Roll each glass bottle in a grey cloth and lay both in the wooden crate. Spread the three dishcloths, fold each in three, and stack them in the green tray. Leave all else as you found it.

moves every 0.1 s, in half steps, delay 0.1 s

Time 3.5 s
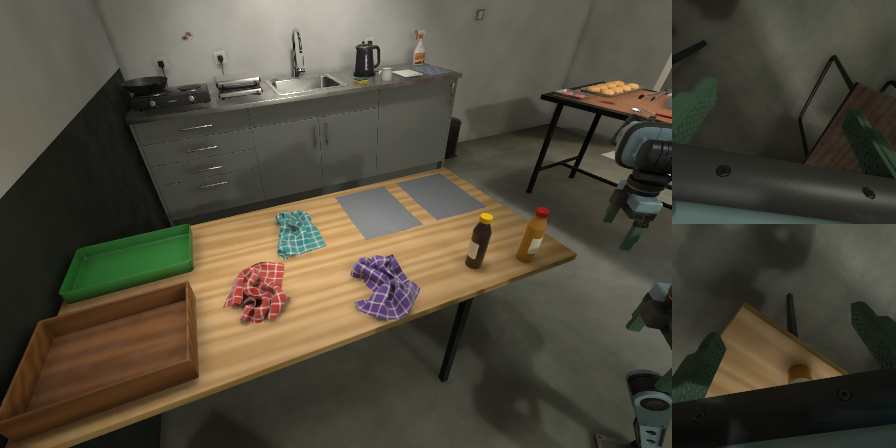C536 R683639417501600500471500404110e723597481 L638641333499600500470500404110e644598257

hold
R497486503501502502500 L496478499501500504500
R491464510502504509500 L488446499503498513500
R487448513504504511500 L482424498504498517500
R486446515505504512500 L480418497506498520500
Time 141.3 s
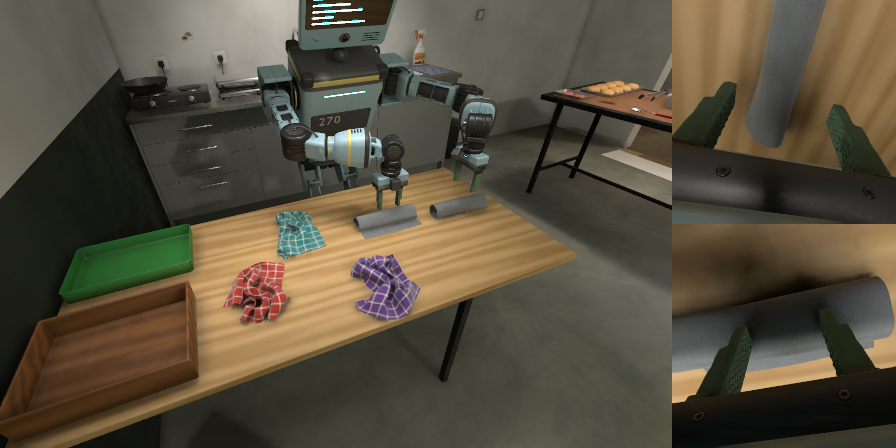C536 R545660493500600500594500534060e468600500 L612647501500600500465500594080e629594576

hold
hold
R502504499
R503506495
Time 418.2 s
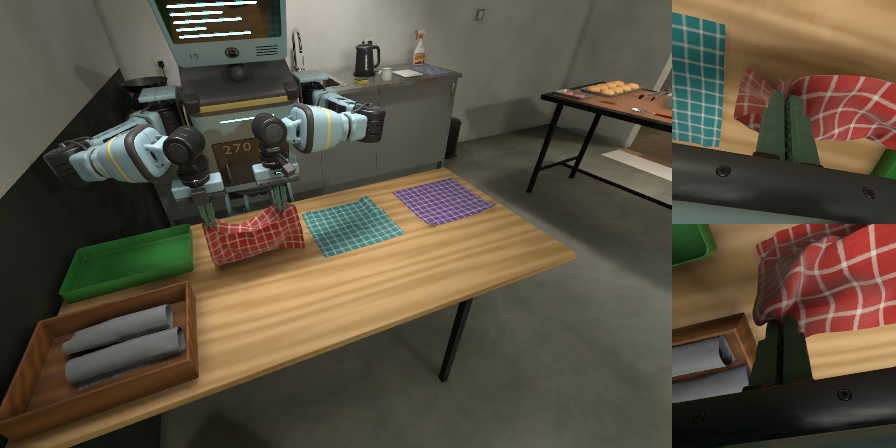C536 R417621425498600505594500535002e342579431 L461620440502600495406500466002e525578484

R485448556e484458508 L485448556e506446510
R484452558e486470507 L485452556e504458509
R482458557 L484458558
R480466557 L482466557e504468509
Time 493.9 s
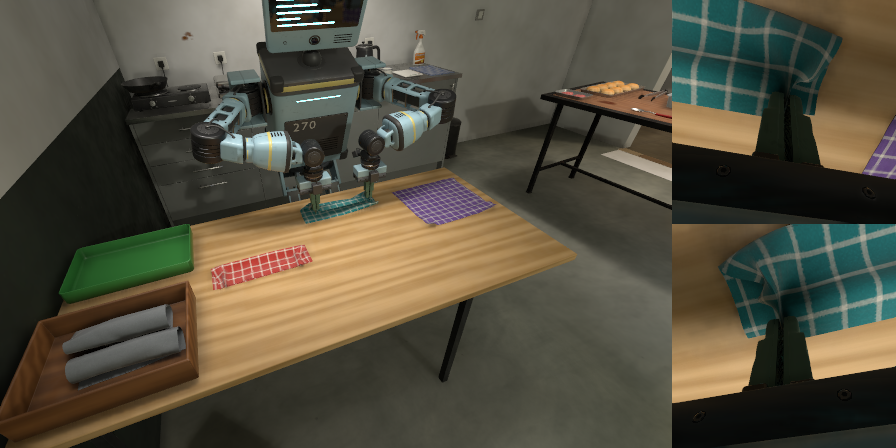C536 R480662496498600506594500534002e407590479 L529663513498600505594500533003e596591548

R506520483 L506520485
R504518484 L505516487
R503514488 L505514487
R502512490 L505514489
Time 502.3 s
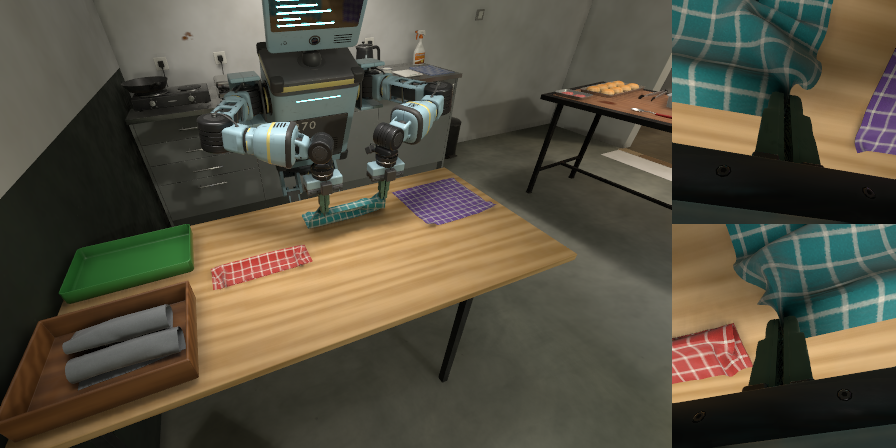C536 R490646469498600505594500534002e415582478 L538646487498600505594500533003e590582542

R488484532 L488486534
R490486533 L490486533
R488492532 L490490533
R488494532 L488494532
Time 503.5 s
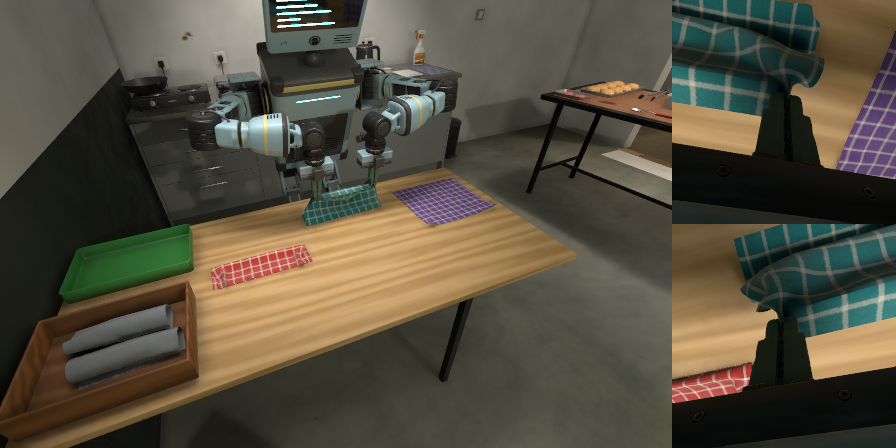C536 R483645488498600505594500534002e407581478 L532645506498600505594500533003e596581547

hold
hold
hold
hold
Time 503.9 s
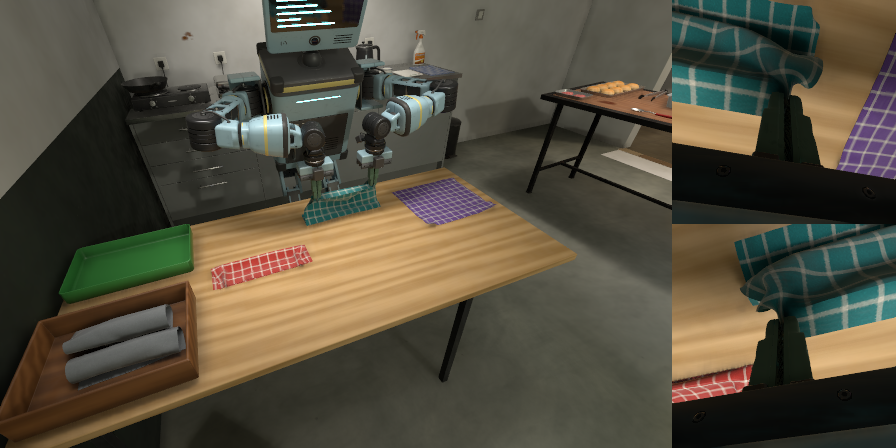C536 R483645488498600505594500534002e407581478 L532645506498600505594500533003e596581547

hold
hold
hold
hold
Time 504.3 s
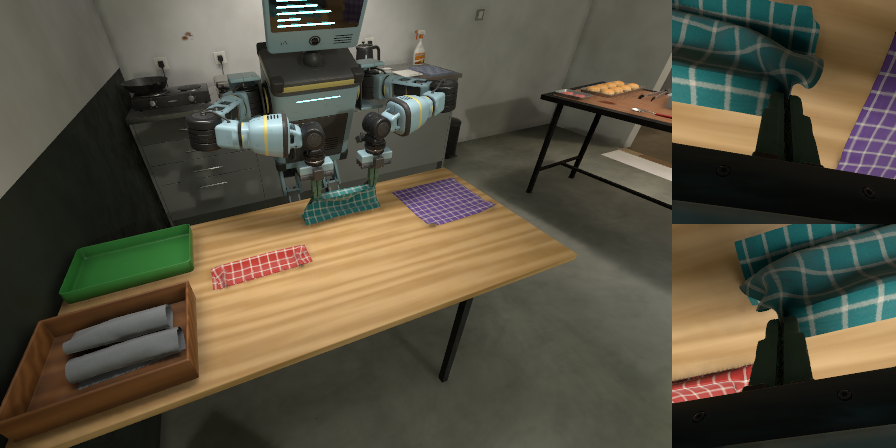C536 R483645488498600505594500534002e407581478 L532645506498600505594500533003e596581547

R498510510 L498510510
R493520519 L493520519
R492526523 L492526523
R493524521 L493526521
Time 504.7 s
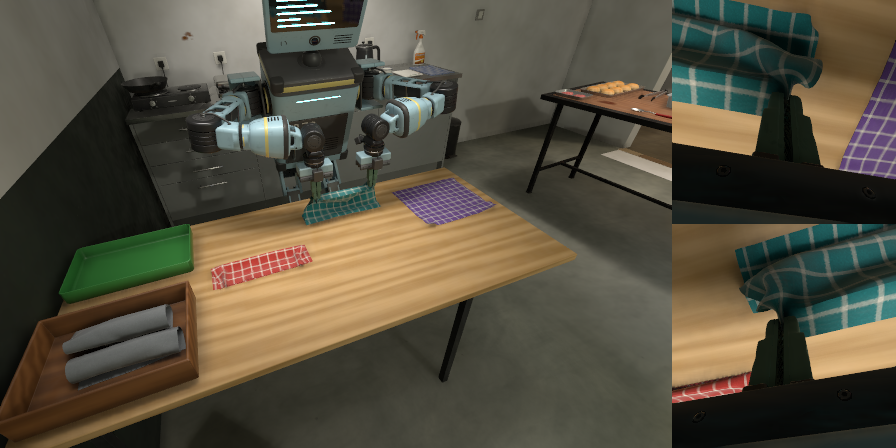C536 R482648491498600505594500534002e407582478 L531648508498600505594500533003e596582548

R494526517 L494526517e503506503
R494528515 L494526515
R495528513e500506500 L495526513
R496528509 L496528509
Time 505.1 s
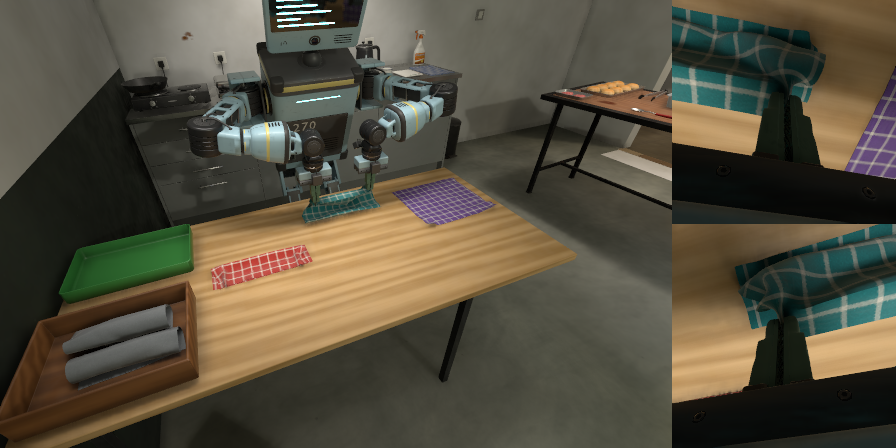C536 R480653495498600505594500534002e406585478 L529654512498600505594500533003e596585548

R499526504 L499528504
R500526500 L500526500
R501526496 L501524496
R501524494 L503524495
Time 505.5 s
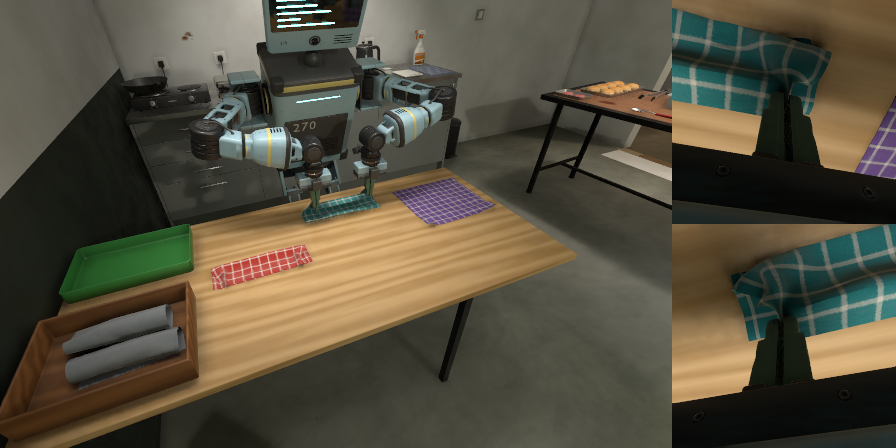C536 R480659495498600505594500534002e407587478 L529659513498600505594500533003e596588548

R502522490 L504524491
R505522489 L505522489
R505522487 L505520487
R506520485 L505520487
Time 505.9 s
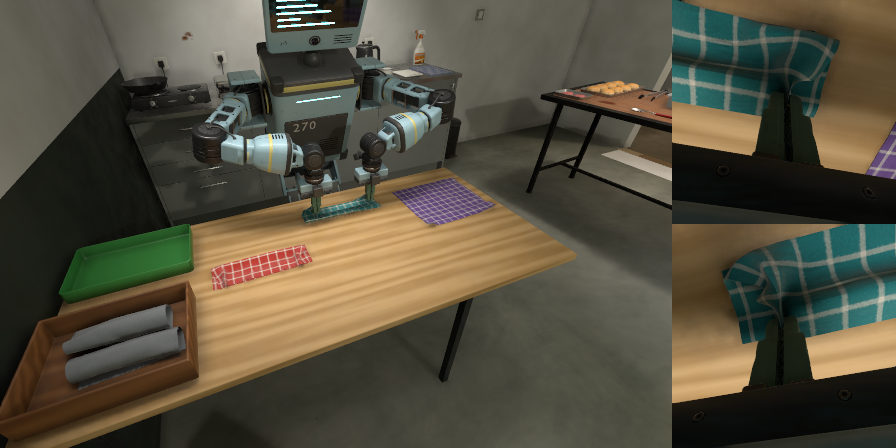C536 R481664493498600506594500534002e408590479 L530664511498600505594500533003e595591547

R504520484 L506520485
R503518486 L503518486
R502510492 L502512490
R501504496
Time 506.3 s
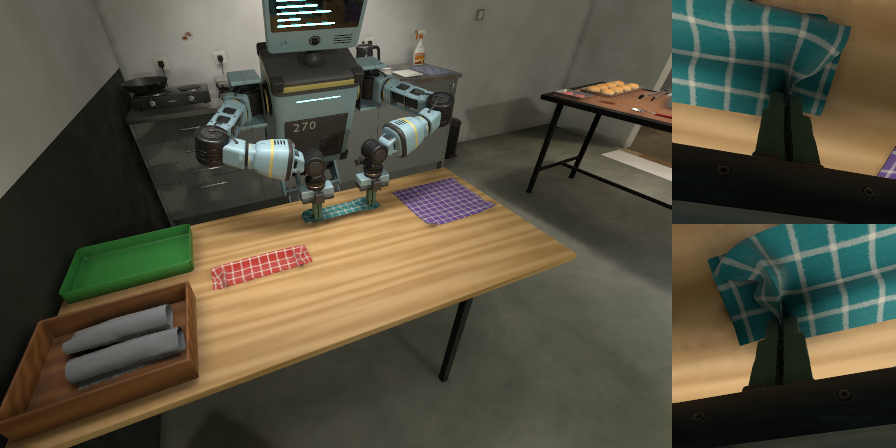C536 R482668490498600506594500534002e409592479 L531668508498600505594500533003e594593547

hold
hold
R500506502 L500506502
R501512502 L500512502
R501514502 L498514501
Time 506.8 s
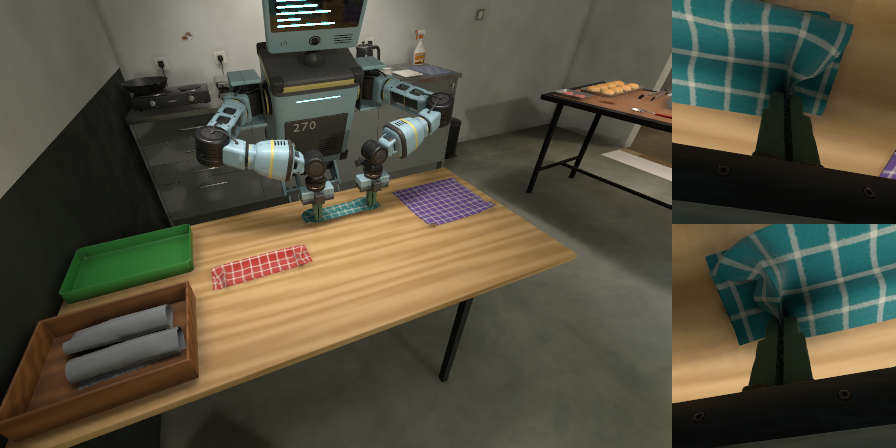C536 R482669490498600505594500534002e409593479 L531669508498600505594500533003e594594547

R500514502 L498512501
L500508502
hold
hold
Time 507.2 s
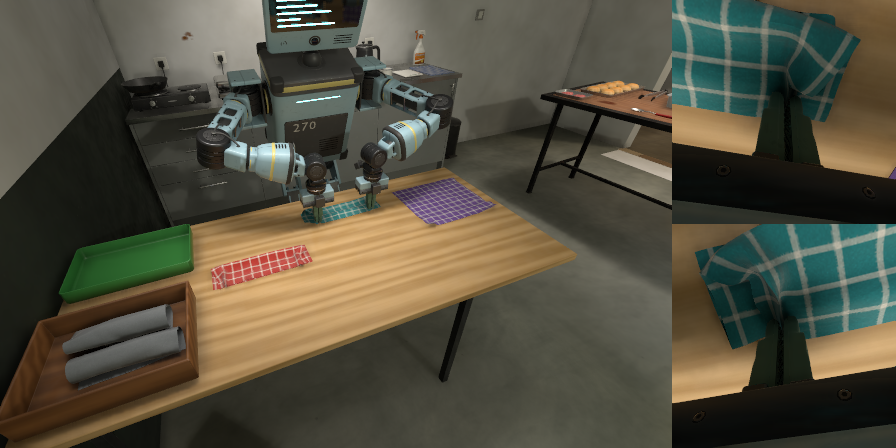C536 R482671491498600506594500534002e409594479 L531671508498600505594500533003e594595546

hold
R500502500
R500504500
hold
R498502500500500500510 L502502500500498500507
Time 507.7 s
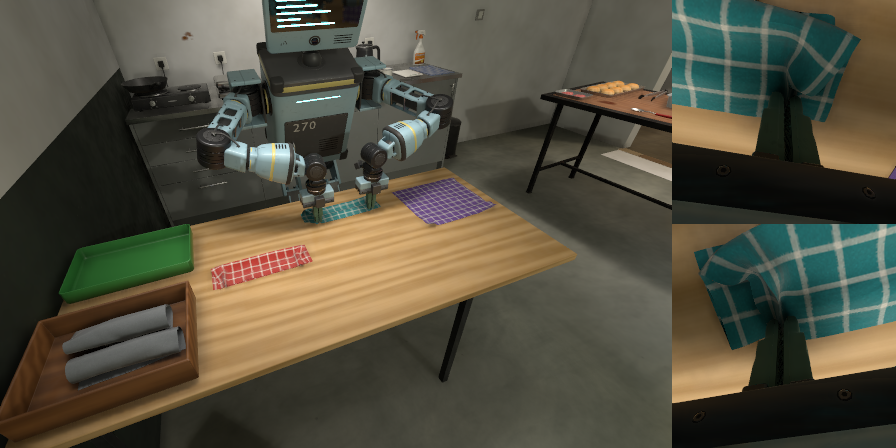C536 R482672491498600505594500534002e409595479 L531671508498600505594500533003e594595547

R495502497500500500507 L505502503
R491502496500500500513 L509502504500500500508
R491502496 L512502503
R490502498500500500510 L512502503500500500509
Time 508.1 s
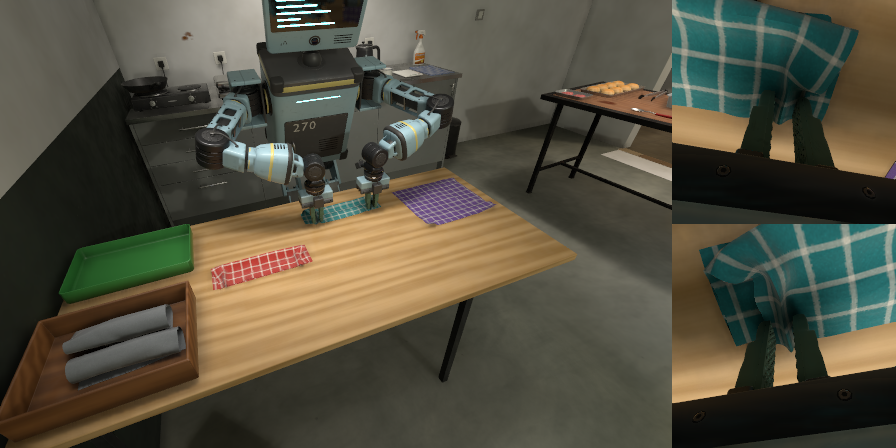C536 R481672490498600505594500534018e408595479 L532671509498600505594500534018e595595547

R488502497 L512502503
R489502495500500500509 L512502503500500500510
R489502495 L511502505
R493502496 L509502504
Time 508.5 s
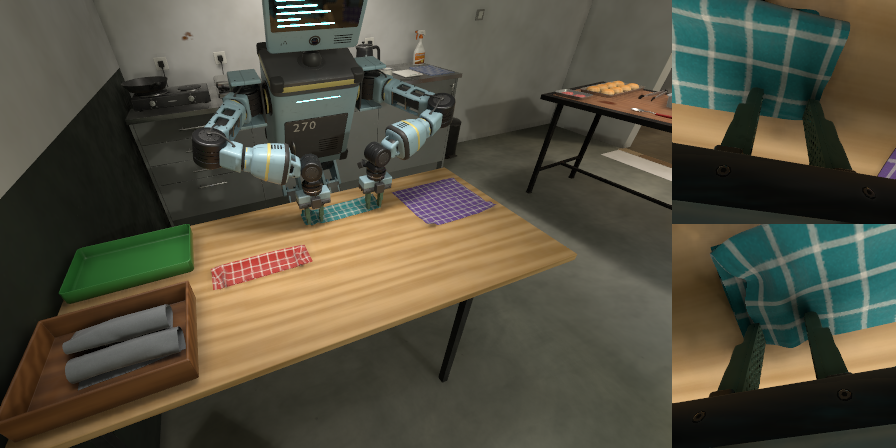C536 R479672489498600505594500534036e406594479 L534671509498600505594500534036e596595549

R494500499
hold
hold
hold
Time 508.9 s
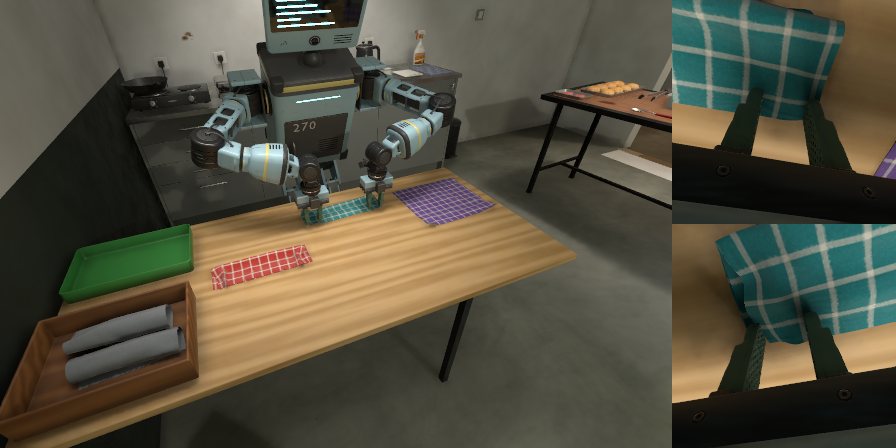C536 R478671489498600505594500534036e405594479 L535671510498600505594500534036e597595550

R502484500 L500486498
R501468502 L500470500
R499460504 L500460500
R499460506 L500458500
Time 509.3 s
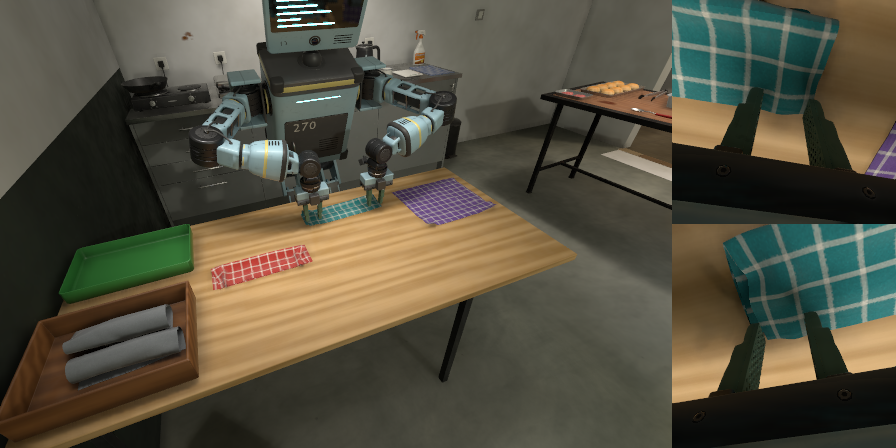C536 R478667489498600505594500534036e404593479 L535667510498600505594500534036e597593550

R501454504 L498454500
R503450505 L496450501
R503448505 L495448503
R501452504 L495452503
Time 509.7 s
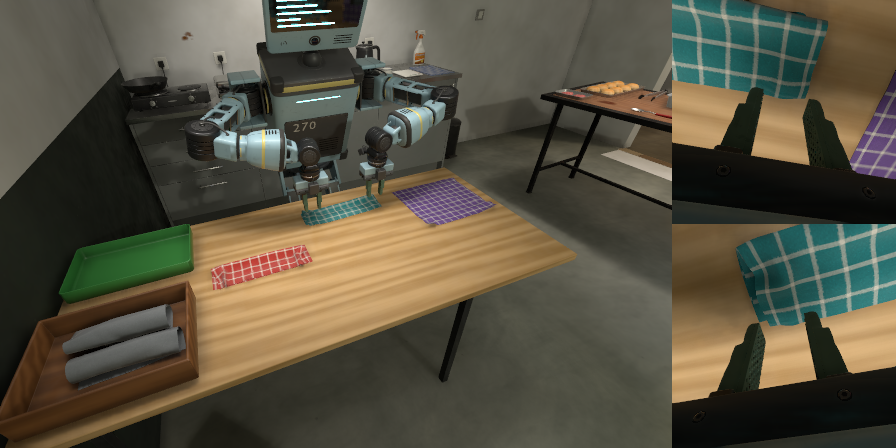C536 R478657490498600505594500534036e403588479 L534657510498600505594500534036e598588550

R500470502 L498470501
hold
hold
hold
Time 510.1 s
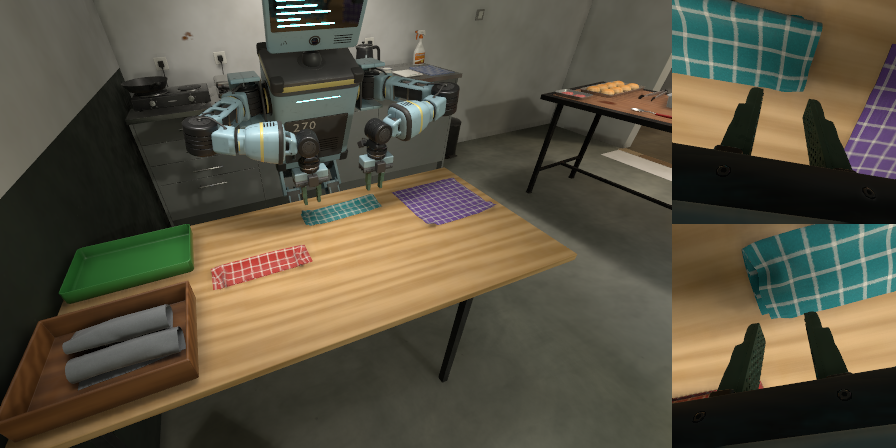C536 R478652491498600505594500534036e403585479 L534652510498600505594500534036e599585550

hold
R513502470 L511502470
R525504438e523496497 L523504438e485496484
R530504425 L528506425
R530504425 L528506425
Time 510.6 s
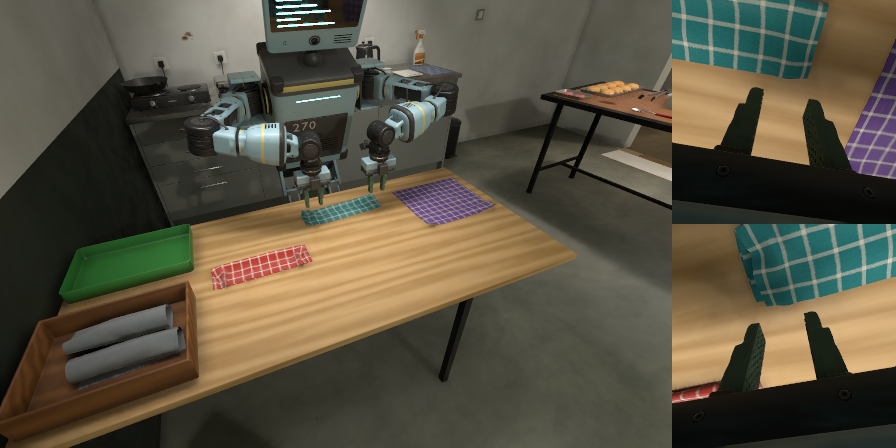C536 R481652485498600506594500534036e405585479 L536652504498600505594500534036e597585549

R529506429 L527506428
R529504429 L528504426
R530504427 L528504426
R530504425 L530504427
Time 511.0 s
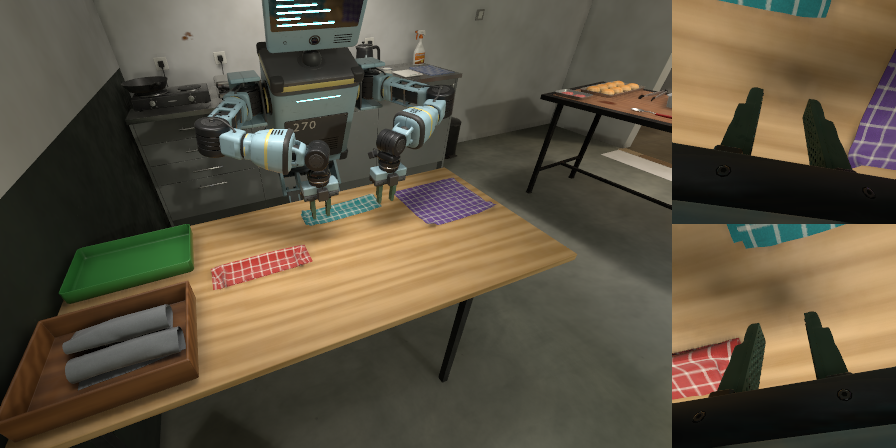C536 R487653469498600506594500534036e413586478 L542653488498600506594500534036e592586544

R530504427 L530504427
R526504432 L526506432499498498500
R516502459498500500500 L516504459
R506500485
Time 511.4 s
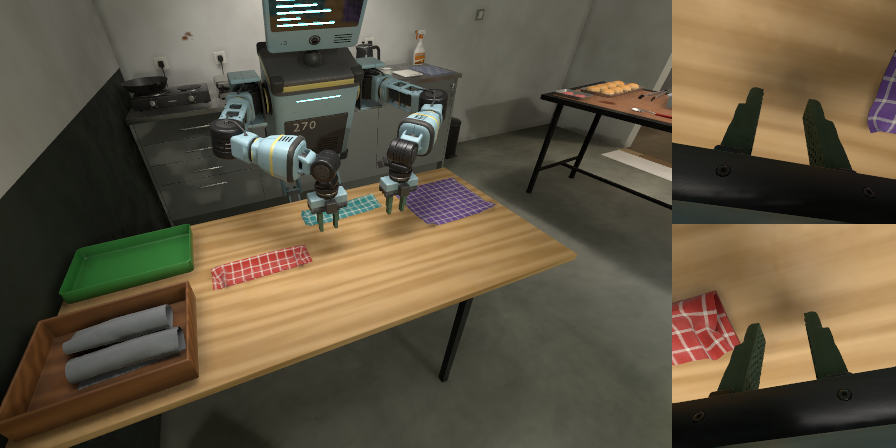C536 R494654453498600506594500534036e424587478 L548654473498600506594500534036e584588538

hold
hold
hold
B500501500
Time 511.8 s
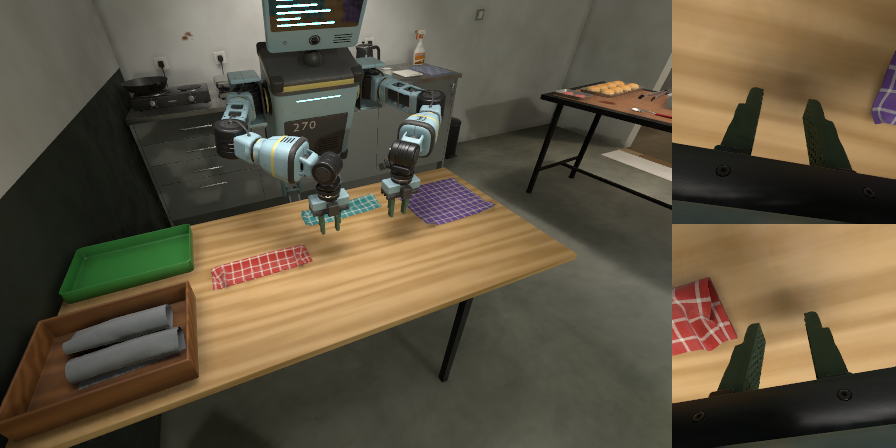C536 R494654451498600505594500534036e425587478 L549654471499600505594499534036e583588537

B500504500
L500500500 B500508500
B499512500
B499516500
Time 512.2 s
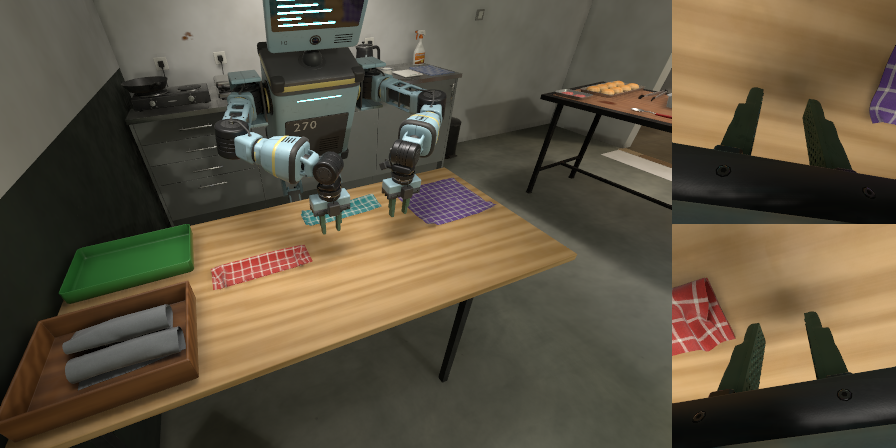C536 R496654452498600505594500534036e428587479 L551654472499600505594499534036e586588538

R501500502 B499519500
B499521500
B499524500
B499527500
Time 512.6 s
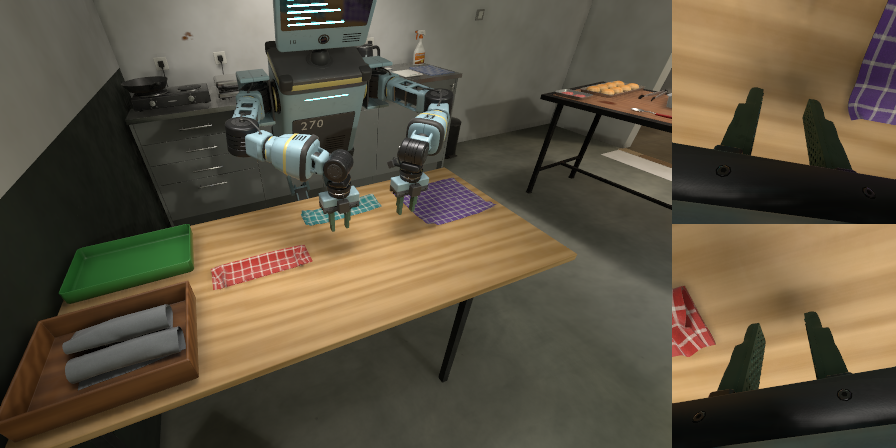C536 R503654455498600505594500534036e433587482 L558654475499600505594499534036e592588541

B499529500
B498531500
B498533500
B498535500
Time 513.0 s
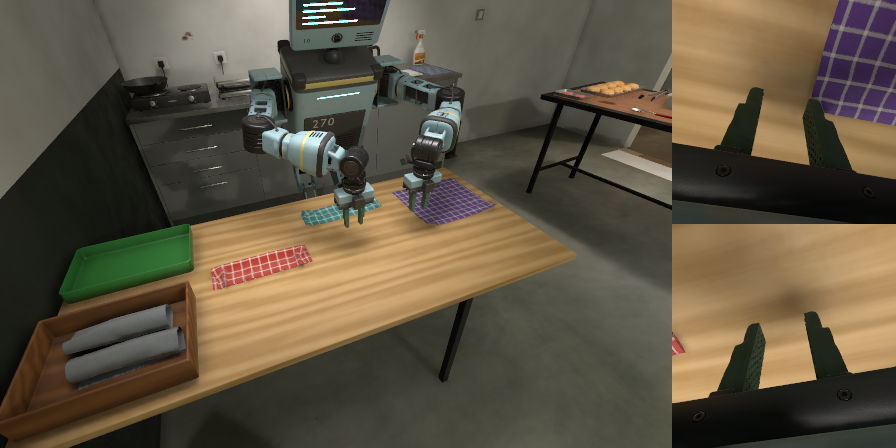C536 R515654460498600505594500534036e445587487 L569654479499600505594499535036e603588546

B499537500
B498538500
B498538500
B498539500
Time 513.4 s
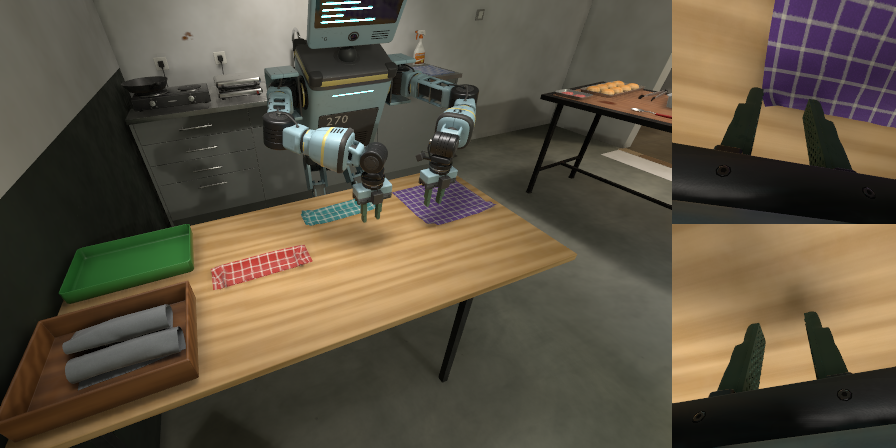C536 R529654466498600505594500534036e459587493 L584654486499600505594499534036e618588552

B498539500
B498539500
B498539500
B498538500
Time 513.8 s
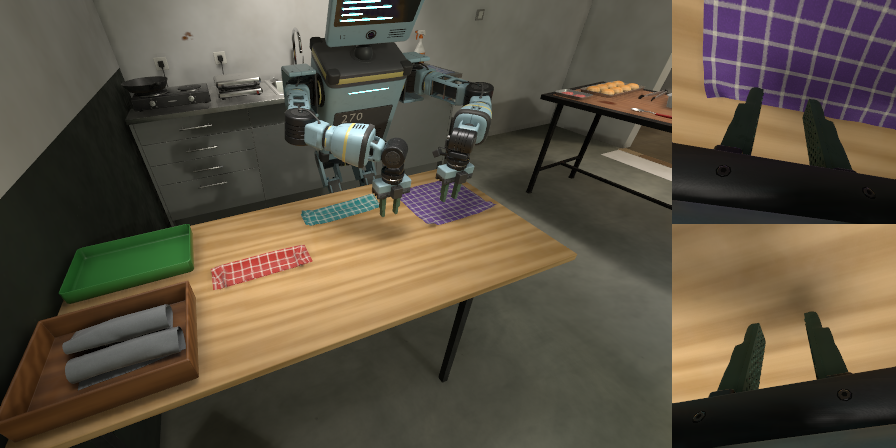C536 R545654473498600505594500534036e475587500 L599654492499600505594499535036e633588559

B498537500
B499536500
B499535500
B498533501
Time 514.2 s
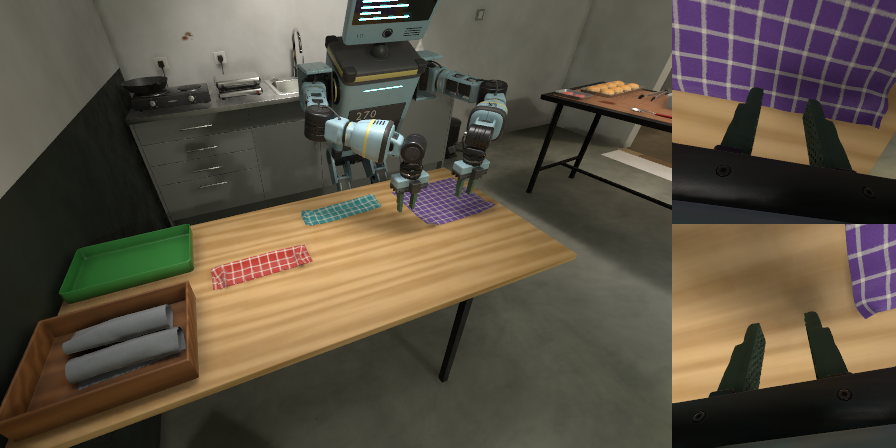C536 R559654480498600505594500534036e490587506 L614654499499600505594499535036e648588565

B498531501
B499528500
B499525499
B499523500
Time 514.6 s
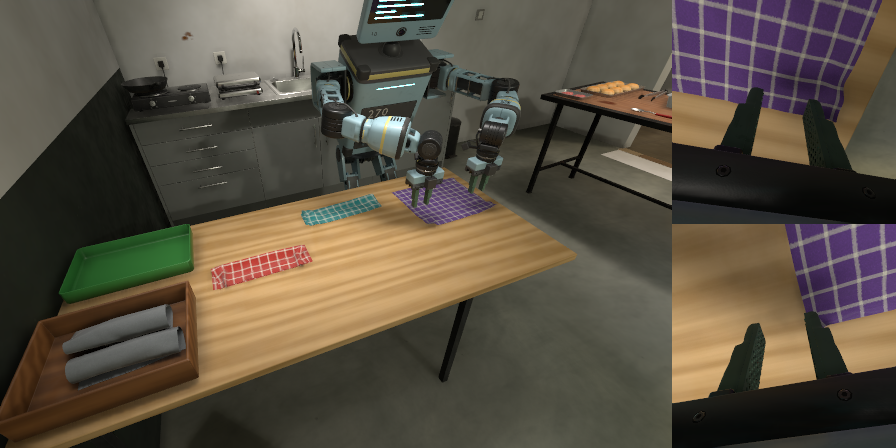C536 R572654485498600505594500534036e502587511 L627654504499600505594500535036e661588570

B499520500
B499517500
B499514500
B499510500
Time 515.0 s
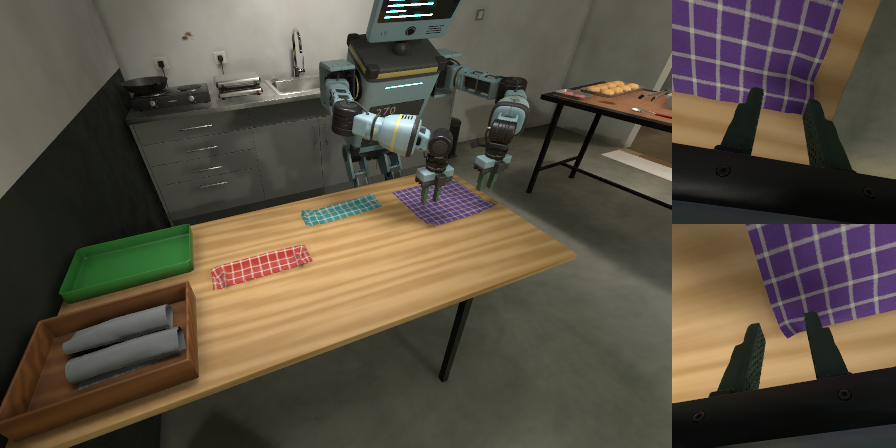C536 R580654488498600505594500534036e510587515 L635654508499600505594500535036e669588574

B500507500
hold
hold
hold
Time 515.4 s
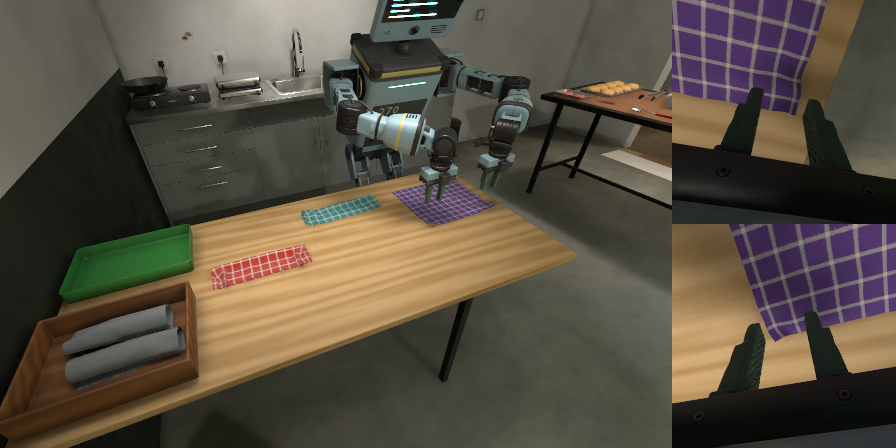C536 R583654490498600505594500534036e514587516 L638654509499600505594500535036e672588575

hold
hold
R500502498 L500502498
R502516490 L502516490
